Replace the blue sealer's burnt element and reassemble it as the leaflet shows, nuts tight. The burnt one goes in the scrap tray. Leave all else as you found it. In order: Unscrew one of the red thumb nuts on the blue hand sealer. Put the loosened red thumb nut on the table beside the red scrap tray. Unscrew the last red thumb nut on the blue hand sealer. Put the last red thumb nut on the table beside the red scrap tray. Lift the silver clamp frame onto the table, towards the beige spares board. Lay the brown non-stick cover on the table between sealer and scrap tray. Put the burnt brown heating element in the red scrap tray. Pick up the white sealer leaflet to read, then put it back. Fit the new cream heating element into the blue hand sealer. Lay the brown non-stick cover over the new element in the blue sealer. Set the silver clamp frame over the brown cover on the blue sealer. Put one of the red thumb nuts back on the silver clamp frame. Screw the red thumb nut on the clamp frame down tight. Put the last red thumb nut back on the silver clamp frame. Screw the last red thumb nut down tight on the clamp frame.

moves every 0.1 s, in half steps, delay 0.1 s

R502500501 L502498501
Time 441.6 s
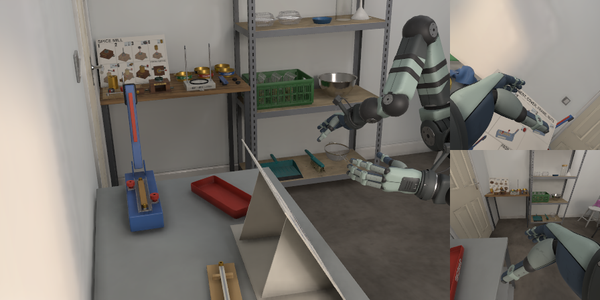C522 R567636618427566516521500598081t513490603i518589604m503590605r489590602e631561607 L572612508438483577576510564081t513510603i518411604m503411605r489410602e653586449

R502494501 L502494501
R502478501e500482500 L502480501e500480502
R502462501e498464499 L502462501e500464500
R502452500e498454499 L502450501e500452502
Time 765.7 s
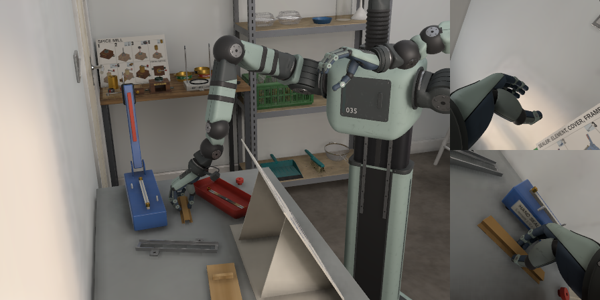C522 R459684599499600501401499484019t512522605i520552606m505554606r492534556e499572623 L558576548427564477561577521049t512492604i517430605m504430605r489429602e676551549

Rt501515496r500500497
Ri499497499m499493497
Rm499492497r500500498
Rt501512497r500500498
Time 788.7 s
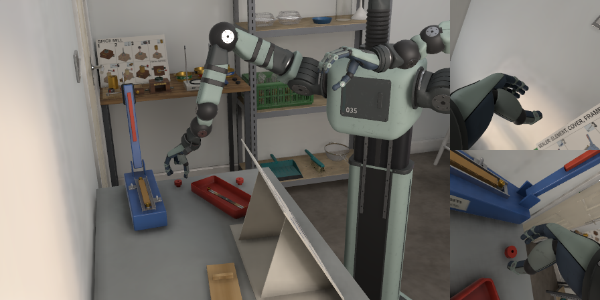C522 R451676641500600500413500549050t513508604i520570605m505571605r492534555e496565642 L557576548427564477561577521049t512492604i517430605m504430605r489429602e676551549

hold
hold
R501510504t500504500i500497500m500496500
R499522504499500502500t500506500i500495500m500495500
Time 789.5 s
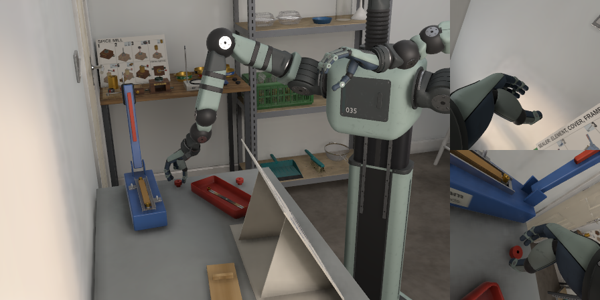C522 R451681641499600500413499549040t513513604i520566605m505566605r492534555e494569641 L557576548427564477561577521049t512492604i517430605m504430605r489429602e676551549

R502504501t500501500
Ri500499500
hold
hold
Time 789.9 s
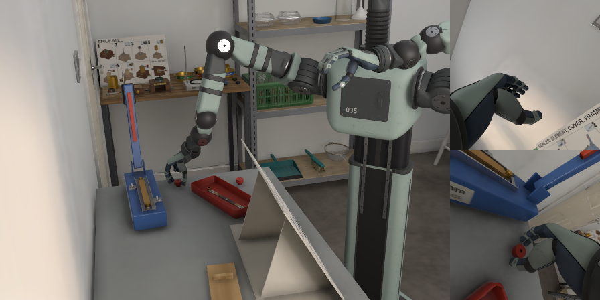C522 R451683641499600499413499549036t513515604i520564606m505564605r492534555e493571640 L557576548427564477561577521049t512492604i517430605m504430605r489429602e676551549

R502498501
hold
R505498503
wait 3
Rt500503500i500496500m500496500
Rt500505500i500494500m500495500
Ri500494500m500495500
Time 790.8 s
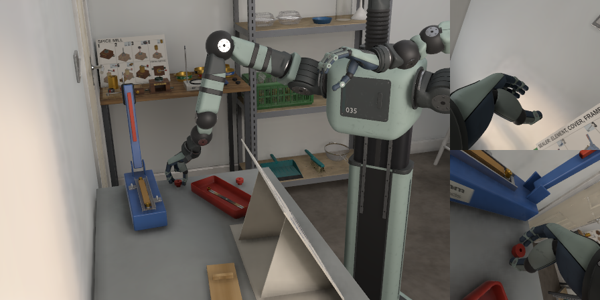C522 R451683641499600499413499549035t513515604i520563606m505563605r492534555e493571640 L557576548427564477561577521049t512492604i517430605m504430605r489429602e676551549

Rt500504500i500494500m500495500
Rt500504500i500494500m500495500
Rt500504500i500494500m500495500
Rt500499500i500499500m500495500
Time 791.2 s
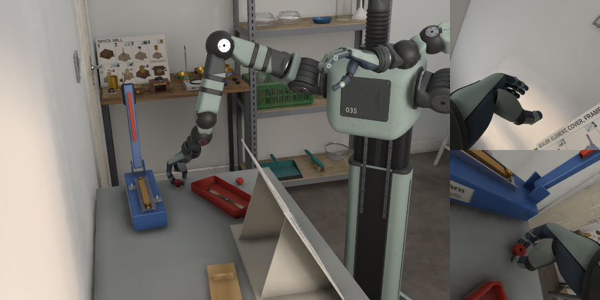C522 R451683641499600499413499549023t513520604i520555606m505556605r492534555e493571640 L557576548427564477561577521049t512492604i517430605m504430605r489429602e676551549

Rm500495500
Rt500503499i500496499m500499499
Rt500509499i499494499m500499499r500500499
Rt500510499r500500497
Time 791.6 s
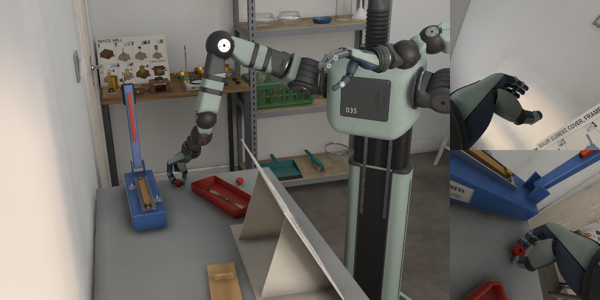C522 R451683641499600499413499549021t513519605i520553606m505552606r492534555e493571640 L557576548427564477561577521049t512492604i517430605m504430605r489429602e676551549

Rt501510498m500497499
Ri499494498r500500498
Rr500500498
Rm500496498r500500498
